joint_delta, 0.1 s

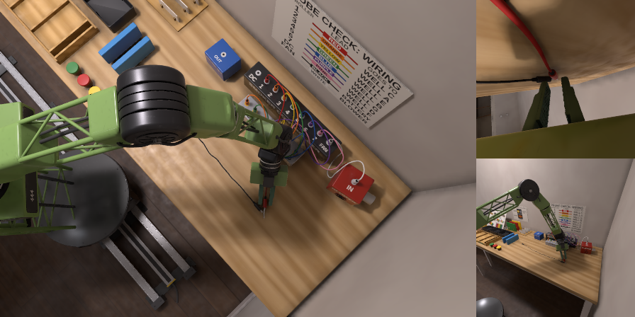R joints 0 60 93 -60 62 -30, 886 -184 21, -19 -76 -62, 97 -23 0, 22. Torso joints 740. Camera 826 -223 1188, -1 17 -99, 99 -14 -3

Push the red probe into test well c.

R500509500493496510500
